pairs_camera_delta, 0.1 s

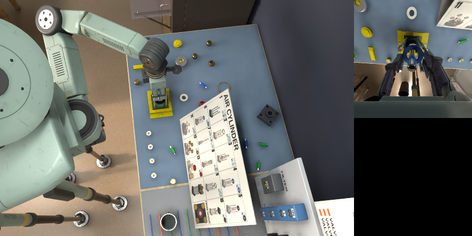R -72 -105 1061, -2 33 94, 21 92 -31, 48. Base. Camera 1938, 2 -33 -95

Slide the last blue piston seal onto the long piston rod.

position x=-1 y=+9 z=+28 rotation rx=+0.0 ry=-0.5 rz=-1.4 grip=-6 | base forward=+0 left=+0 turn_left=+0.0
